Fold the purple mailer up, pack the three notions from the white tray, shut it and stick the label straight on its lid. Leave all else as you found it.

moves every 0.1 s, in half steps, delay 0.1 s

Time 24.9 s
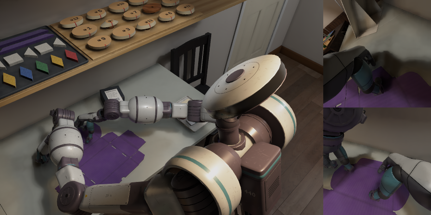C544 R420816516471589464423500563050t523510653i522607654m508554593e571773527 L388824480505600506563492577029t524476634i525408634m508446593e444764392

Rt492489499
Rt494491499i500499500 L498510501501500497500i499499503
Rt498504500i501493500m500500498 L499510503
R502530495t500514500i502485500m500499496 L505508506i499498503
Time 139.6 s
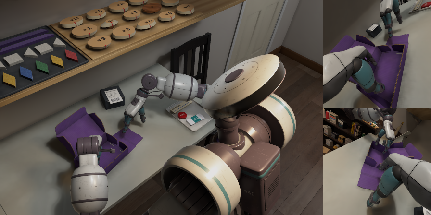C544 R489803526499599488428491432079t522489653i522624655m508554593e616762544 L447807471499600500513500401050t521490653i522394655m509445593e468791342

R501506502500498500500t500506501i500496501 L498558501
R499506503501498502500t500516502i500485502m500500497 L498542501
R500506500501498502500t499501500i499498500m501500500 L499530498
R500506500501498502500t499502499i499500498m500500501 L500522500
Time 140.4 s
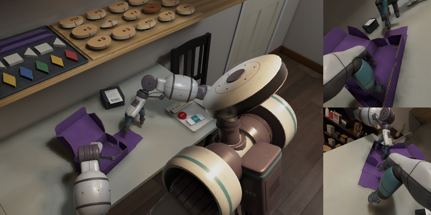C544 R489806526498599489430491429063t521501653i521614654m508554593e615763543 L447818471499600500512500401051t521491653i521394655m509445593e473794340

R497508504503496501500t500505500i500494500
R497510504501496502500t500504500i500494500
R496510504501496502500t500505500i500494499
R496510502501496502500t500504500i500494497
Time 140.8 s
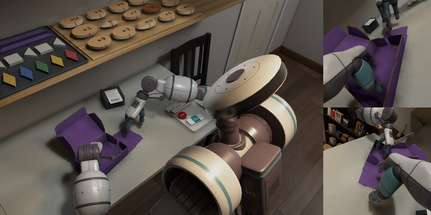C544 R489808526497599490432491427054t521506653i521607654m508554593e615763543 L447818471499600499512499401051t521491653i521394654m509445593e473794340

R496510502501496502500t500505500i500495494 Li500498500
R496512502503496501500t500505498i500496492
R496510504503496501500t500505497i501496492 Li501498500
R496510502501496502500t500505493i501496493
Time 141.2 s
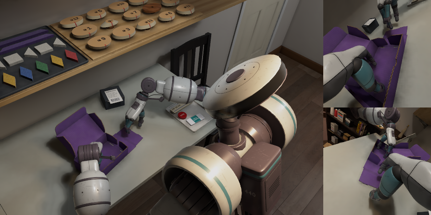C544 R489810527496600491434491425044t522512652i522599647m508554593e615764542 L447818471499600499512499401051t521491653i521394654m509445593e473794340

R496512502501496502500t501506490i502496492 Lt502500500
R496512502501496502500t502507486i502496492 Li500498500
R496508502503496501500t501504491i501498495 Li500497500
R496508502503496501500t501504492
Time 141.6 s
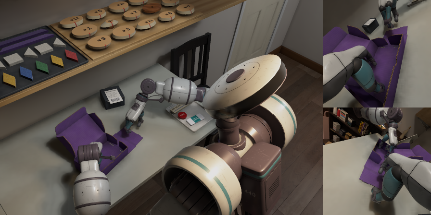C544 R489812527495600492437491423032t523521639i524593636m508554593e614765542 L447818471499600499512499401051t521491653i521394654m509445593e473794340

R496508502501496502500t500503501i500496499m500500499
R497510504500496500500t500500499i500500499m501500500
R497512504t501500498i500501500m501500500 Li500497501
R496528500500498500500m500500501
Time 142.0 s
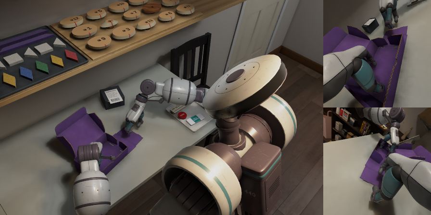C544 R489813527495600493439491421029t523523637i525591635m509554593e614765542 L447818471499600499512499401051t521491653i521394654m509445593e473794340

R495544498 Lt501500501
R496542500t500500499
R496530502
R496526502 Lt500497500i500499500
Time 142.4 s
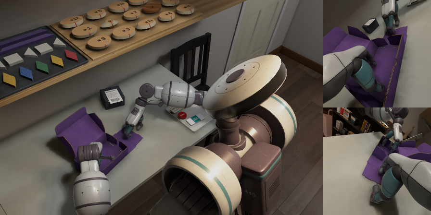C544 R489820527495600493439491421030t524523634i524593636m509554593e613768540 L447818471499600500512500401050t521490654i521394655m509445593e473794340

R498522501 Lt501491500i501505500m500500497
R498520501t499500501 Lt501485499i501512499m500501496
R498520501500500500500 Lt501483499i502515499
Rt499500502 Lt501486499i501513499m500500496
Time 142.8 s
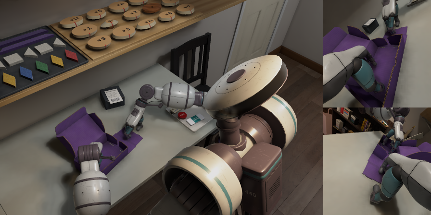C544 R489822527494600493439491421030t524524633i524593635m508554593e613769539 L447818471499600499512500401048t521489653i521396655m509446589e473793340

Ri500499501 Lt501491500i501507500m500500496
R496520500 Lt501498500i500501500m500500496
R490516494t499499502 L498532501t501500500i500499500m500500496
R485512488t499498503 L498538501t501502500i500497500
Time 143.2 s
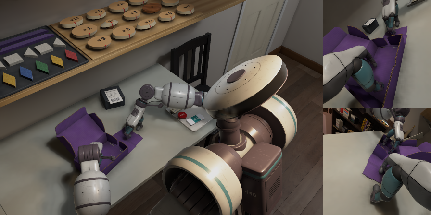C544 R489822527494600494439492421029t524524633i524593635m508554593e613769539 L447818471499600500512500401042t520485653i521400654m509446585e473794340

R481510485498498501500i500500502 Lt501502501m500499499
R481512485 L499538498t501502501i500495501m500500502
R484512486i500501500 Lt501503501m500500504
R487512487 Li500494501m500500504
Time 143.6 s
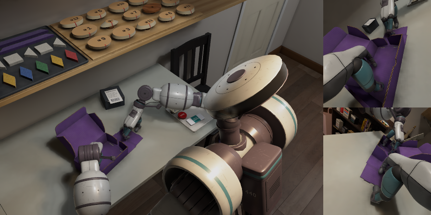C544 R486821524495600494440492421029t523523635i525591636m508554593e611769539 L447818471499600499512500401042t520486653i521401654m509446584e473794340

R489510492 Lm500500504
R491506496
R491500496t501501500 Lt501504500m500500502
R491496496 Lm500500502
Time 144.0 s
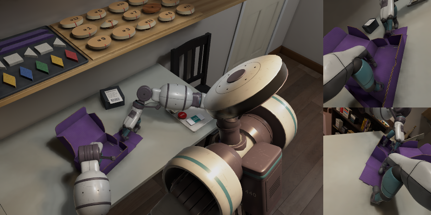C544 R485821523495600494440492421031t523522636i524593636m508554593e610769539 L447818471498600500512500401042t520486653i521401655m509446589e473794340

R491490496
R492482493t501503498
R491478491495500503500t500503497
R488478490489500505500t501504497 Lm500500501
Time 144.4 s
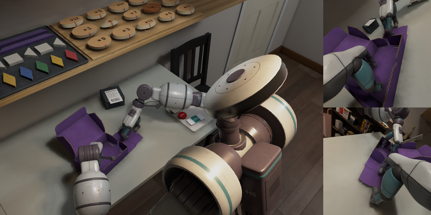C544 R485818522494600494440491421033t524520636i524593636m508554593e610769539 L447818471498600500512500401043t520487652i521402655m509446590e473794340

R487476487488500506500t501505496
R485474483487500509500
R481470476485498510500t501506496 Lt501503501
R477472471485498510500
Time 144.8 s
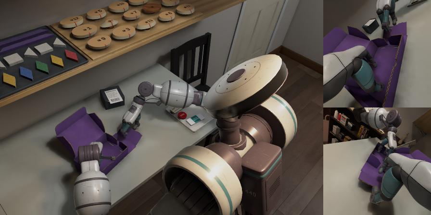C544 R483811521488598486441482422031t525522634i524593636m508554593e611769539 L447818471498600500512500401043t520487652i521402655m509446591e473794340

R480480479
hold
Rt500501501
hold
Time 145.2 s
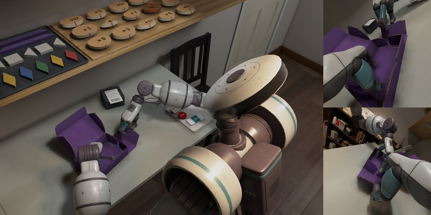C544 R481807517485597481442476422027t525526631i524593636m508554593e610771538 L447818471499600500512500401042t521486653i522401655m509446591e473794340

R496504502t499499502
R503498510501500497500
R511488521506500495500
R521472537512500492500t500499501e514464527 L499540498
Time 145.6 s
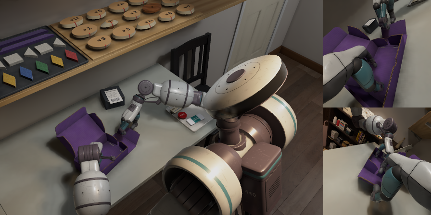C544 R482807518486597482442477422028t524525633i524593636m508554593e610770538 L447818471499600500512500401042t521486653i522401655m509446591e473794340

R526464543512502489500t500499501e515456530
R516474532
R505494513503500496500t500499500
hold
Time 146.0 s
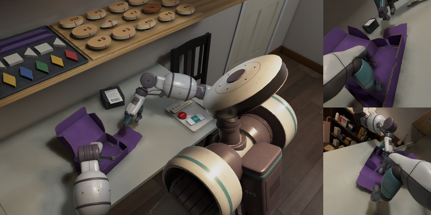C544 R487800525491599489440485421029t524524634i524593636m508554593e613763543 L447818471499600500512500401042t521486653i522401655m509446591e473794340

hold
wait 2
R493504504
R491506505
R491506505
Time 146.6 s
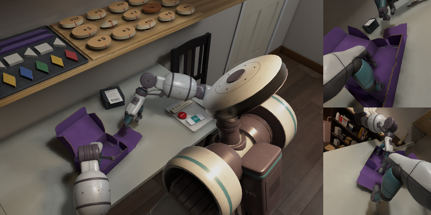C544 R487800525491599489440486421030t524524634i524593636m508554593e613763543 L447818471499600500512500401042t521486653i522401655m509446591e473794340

hold
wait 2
Rt500499501i499501502
Rt500495508i498508510
Rt501483517i497521517
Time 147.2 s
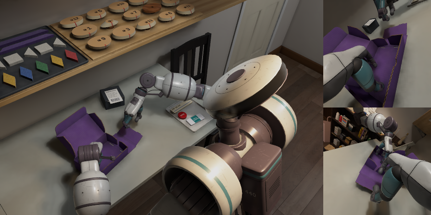C544 R486801525491599489440486421030t524523634i524593636m508554593e612763543 L447818471499600500512500401042t521486653i522401655m509446591e473794340

Rt502471517i498526515
Rt501469509i500521507
Rt498481502i501514500
Rt496493499
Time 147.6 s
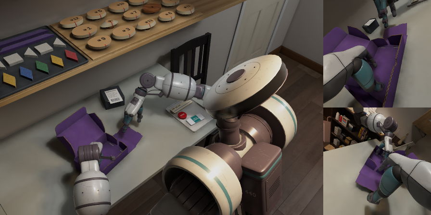C544 R486801525491599489440486421073t525495653i521622655m508554593e612763543 L447818471499600500512500401042t521486653i522401655m509446591e473794340

Rt497498499i500504499
hold
R499506503496510497500t499501500i499499500
R508512507491530496500i500498501
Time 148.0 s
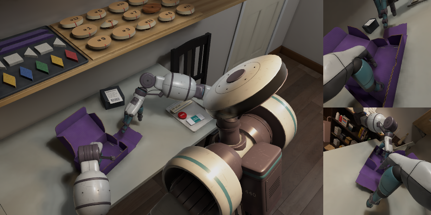C544 R486801525491599489440486421084t522487652i522629653m508554593e612763543 L447818471499600500512500401042t521486653i522401655m509446591e473794340

R514516511486546494500t500505501
R519518511483552493500t500504501i500496501
R519518511483554493500t500510503i500489503m500500498
R519516511483554493500t500502500i500499500m500500499
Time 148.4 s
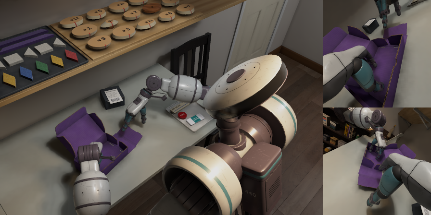C544 R490803526491598483420483442078t522491653i522624654m508554593e622765542 L447818471499600500512500401042t521486653i522401655m509446591e473794340

R519516511482554496500t500504500i500500499
R519518511484554495500t500500499i500501498m500500501e567494491
R521520510483554493500t500503499
R519518511483554493500
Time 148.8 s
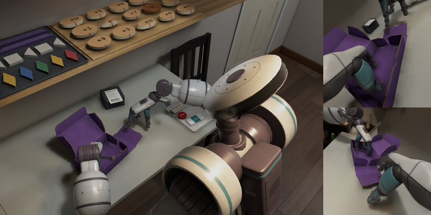C544 R494805528488596475404482480069t522497654i522617656m508554592e636765539 L447818471499600500512500401042t521486653i522401655m509446591e473794340

R519518511484554495500t500503499i500499499
R519516511484554495500t500504500i500495500
R520516508483554493500i500497500
R520518508485554492500t500511501i500489501m500500498
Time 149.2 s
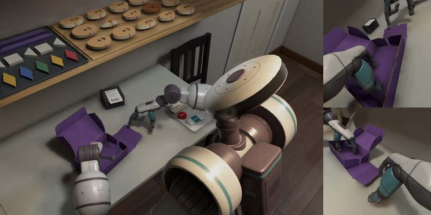C544 R499808529481593469403487521065t522500653i522616654m508554593e647765536 L447818471499600500512500401042t521486653i522401655m509446591e473794340

R511528504483550493500t499501500i499498500m500500499
R495550494476542497500t499502500i499498500m500500501
R478558480471530501500t500506500i500493500m500500499
R467544465471516508500t500499500i500501500m500500501
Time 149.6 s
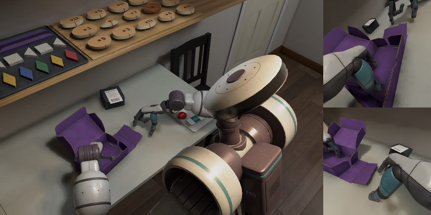C544 R501813529473589464416496555058t521504654i521611655m508554592e652772528 L447818471499600500512500401042t521486653i522401655m509446591e473794340

R460520457475508513500t500499500i500502500
R460518451479502513500
R463518454487500509500i500502500
R470516463493498504500t499501500i500497500
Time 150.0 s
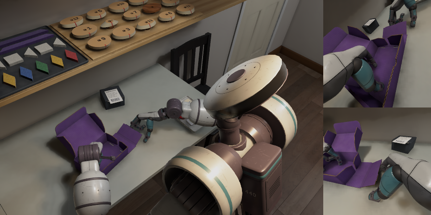C544 R494817521462579451421500562058t522505654i521611655m508554593e649780521 L447818471498600500512500401042t520486653i521401655m509446591e473794340

R478510475499496503500t499506500i500492500m500500497
R487498488504488504500t499512500i501486500m500499496
R493488499510478511500t499514500i501488500
R493478504515468521500t499496500i500508500m500500502
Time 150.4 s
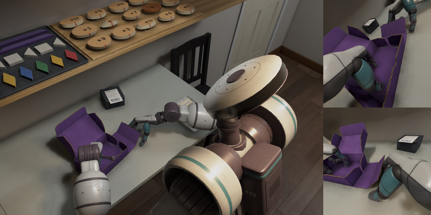C544 R491817515461576449419498559050t523509654i521604655m508554591e647783520 L447818471499600500512500401042t520486653i521401655m509446591e473794340

R493478504517464525500i500514500
R494488505513476516500i500515499
Ri501509499
hold
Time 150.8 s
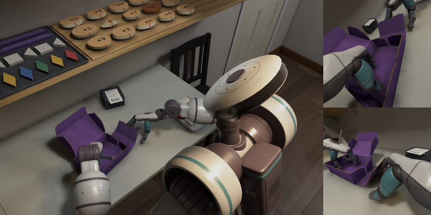C544 R490812516461577449410481540057t522506654i521612655m508554592e648775527 L447818471499600500512500401042t521486653i522401655m509446591e473794340

L496504502
Ri500501500
Li500495500
Ri500498500
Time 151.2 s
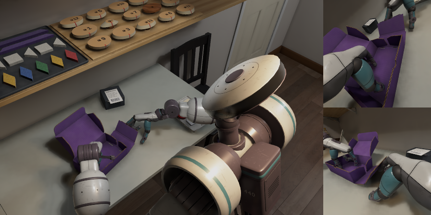C544 R489813516461577449410481540060t522505654i521616654m508554592e648775527 L447818471499600499512500401048t521489653i521396655m509446591e472794340

R504502498i501498501
Ri501497501
hold
Ri500497500
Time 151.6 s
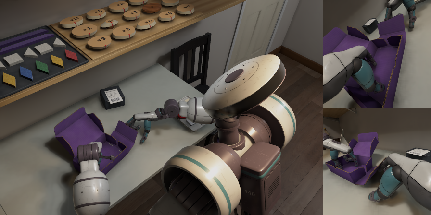C544 R490812516461577449410481539059t521504654i521614655m508554592e648775527 L447818471499600500512500401049t521490653i521395655m509446591e473794340

hold
R498500496504494503500i500499500e496490509 L502508499
R491492496511480512500t500503500i500497500e487476527 L501518497502500499500
R482486496517466521500t500504500i501495500e476478528 L503532496
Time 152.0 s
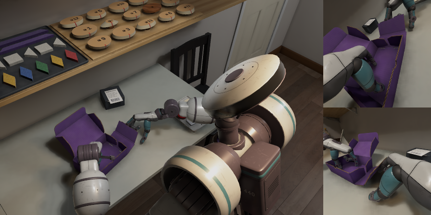C544 R489812516461577449410480538058t521504654i521611655m508554592e648774528 L447818471499600500512500401050t520490653i521395655m509446591e473794340

R477486494517462525500t501517500i502483500m500500497 L504538496501500497500t501500500i500499500m500500502
R473486491517464525500t501530497i503470497m500499496
R469490487517462525500t501524498i503477498 Lt503501500i501499500
R460488482519456529500t499490500i499514500m500500503
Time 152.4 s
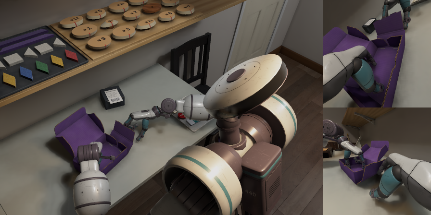C544 R486809514461577449409461512032t522521653i522593654m508554590e642773531 L447818471499600500512500401050t519490653i520394655m509446593e473793340

R454490480519454533500t499486501i498520502m500500503 Lt504502501
R453496481519454533500t499484501i497525501 Lt505502501i502500500
R454498480519456533500t500502500i499506500m500501501
R454498480518458531500t500501500i499504500 Lt505502501
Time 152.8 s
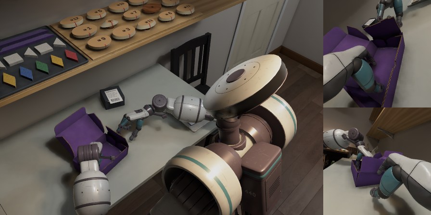C544 R478806510460575447421442478041t521516653i521602655m509554592e627784525 L447818471499600499512500401050t519490653i520393654m509446593e473793340

R458500479518462527500t500503500i501497500 Lt505502501i502500501
R460502478519464524500t500502500i501499500 Lt506502501i502499501
R464502478518470518500t501511499i502490500m500500499
R470504480518478509500t502523496i503479498m500499496 L503538496
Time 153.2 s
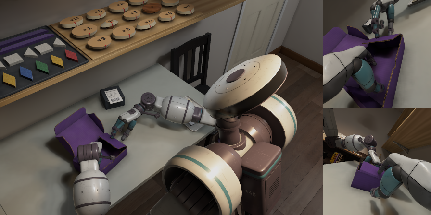C544 R470805506458573446446432451039t521518653i521602654m508554593e610788522 L447818471499600499512499401050t520490653i521394654m509446593e473793340

R480504488514486502500t502533492i504468494 Lt506503501
R491504496t499493501i499500500m500500502 Lt506503501
Rt498481503i498509501m500500503
Rt499476503i498515502 Lt506504501
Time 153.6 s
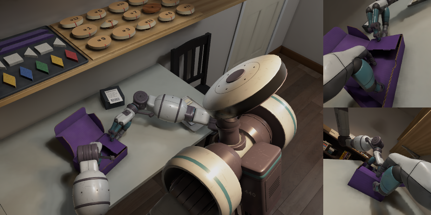C544 R466805503460575447455434440007t523540650i523583653m509554590e602786523 L447818471499600499512499401050t521489653i522393655m509446593e473793340

Rt500491501i499509501m500501501
Rt500499500
Lt507505500
Ri499500500
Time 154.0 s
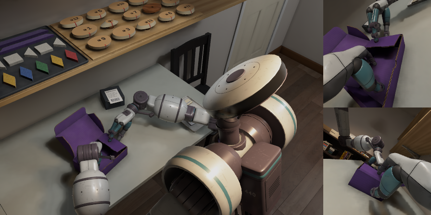C544 R466805503461575447455434439037t521519653i521599655m509554593e602786523 L447818471499600499512499401050t521489654i522394655m509446593e472793341

R493498499496502502500t500499500i500501500
R489488496488504508500
R488484495485502510500t500497500
R493488499488502508500t500498500 Lt507505500
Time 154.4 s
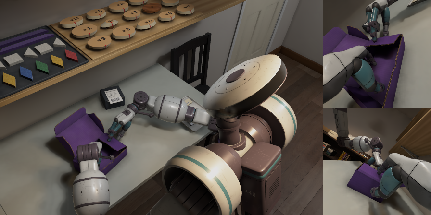C544 R465803503458572445456431442037t521520653i521600655m509555593e602788521 L447818471499600499512499401050t521490653i522394655m509446593e472793340

R494494501e502502499
R496504500502500499500i500499500
R495508498506500495500t500501500i501497500
R495512498510500493500t500505500i501495500m500500499 Lt507505501
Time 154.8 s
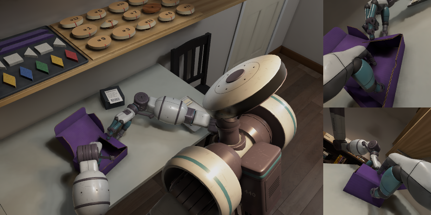C544 R465801502455568443458427446039t521518653i521600655m509555593e602789520 L447818471499600500512500401050t521490653i522394655m509446593e472793340

R496516500512500492500t501513499i502486499m500500496
R496516502511500490500t502525496i503475496
R498514501511500490500i503477496m500500496
R498508501508500494500t501512498i501490498m500500496 Lt507506500i500498500
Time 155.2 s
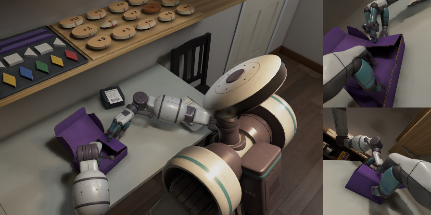C544 R464804502459575448454434441023t522528652i523588654m509555590e602786523 L447818471499600499512499401050t521490653i522394655m509446593e472793340

R496504497504500496500t500509499i500497500m500500496
R496502496503500496500t500503500i499502501m500500496
R493500495504500496500t500501500i499504501m500500497
R492502493508500494500t501501500m500500499 Li501497500
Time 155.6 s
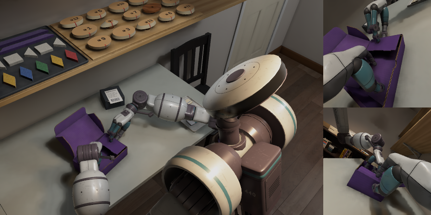C544 R465804502462579451452438438014t521534652i523581653m509555585e602785525 L447818471499600499512500401050t521490653i521394655m509446593e472793340

R492504493516500487500
R491506491528500479500m500500501
R489512488537498472500t501504500i500497500m500500502 Lt508506501
R491518487540498469500m500500503e462442544
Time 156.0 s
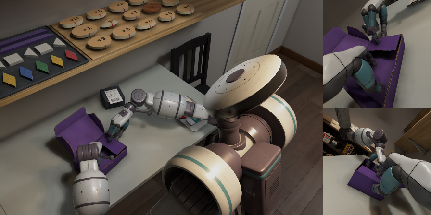C544 R464804501469587461447450431017t521532652i523585654m509555584e600780529 L447818471499600499512499401050t521490653i521394655m509446593e472793340

R493522490538500469500
R495526494536500473500m500500502 L504538496504500498500t508507500i500497500
R496528497530500476500t501505499i500498500m500500502
R497522499526500480500i500497500
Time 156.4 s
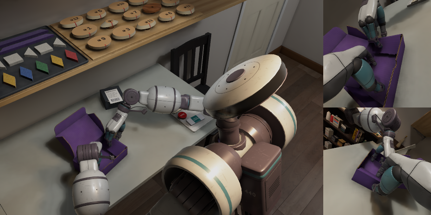C544 R464809500489599487440483422014t522534653i523583654m509555587e593770536 L447818471499600499511499401050t521490654i522394655m509446593e472793341

R501518502524500481500
R502518504521500483500i500496500
R502518504520500486500t500502500 Lt508508500
R502516504520500486500i500496499
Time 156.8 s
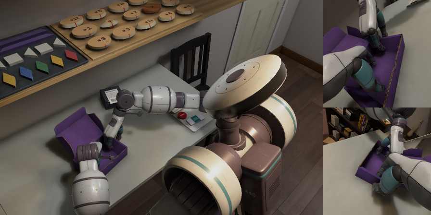C544 R465812501503600504439505421010t522538652i523583654m509555588e586765538 L447818471499600499511499401050t522490653i521393654m509446593e472793341

R502518504517500485500
R501518506513500487500i501495499
R503516510511502490500 Lt507509500
R504514512508500494500
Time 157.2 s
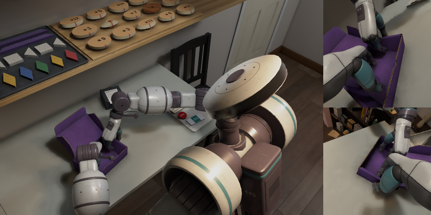C544 R466813501512598516440519422010t522539652i523584654m509555588e580762538 L447818471500600499511499401050t522489653i521393654m509446593e472793341

R505514511506500495500
R504514512 Lt507510499
hold
hold
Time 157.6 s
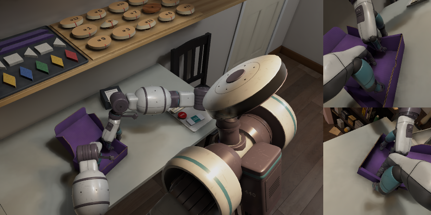C544 R466813501514597519440524423010t522539652i523585654m509555588e578761538 L447818471500600499511499401050t522490653i521393654m509446593e472793341

Lt507510500
hold
Lt507510501
hold
Li500498500
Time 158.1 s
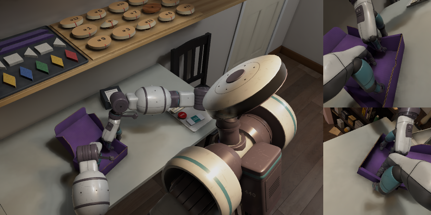C544 R466813501514597519440524423010t522539652i523586654m509555588e578761538 L447818471499600500511500401050t522490653i521393655m509446593e472793340

Lt507511500
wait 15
Li501498501
hold
hold
hold
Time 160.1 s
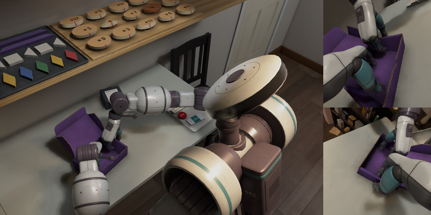C544 R466813501514597519441524423010t522539652i523586654m509555588e578761538 L447818471499600500511500401050t522490653i522394655m509446593e472793340

hold
R501514506493500504500
R497512504485500510500t499499500i500494499m500500501
R496508500480500514500t499495501i500498500m500500502 Li500497499
R494508496482500513500t499492501i500502500m500499504
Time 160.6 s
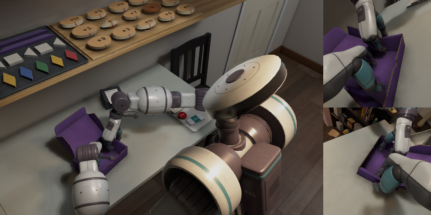C544 R466813501510598514440517422009t522539652i523583654m509555588e581763538 L447818471499600500511500401050t522490653i522394655m509446593e472793340

R493512495497500499500t499493501m500499505
R493516495517500485500t500497501i500501501m500500504
R493514499524500481500m500500503 Li500496500
R496510500520500486500t500503500i499502500m500501501e463478503
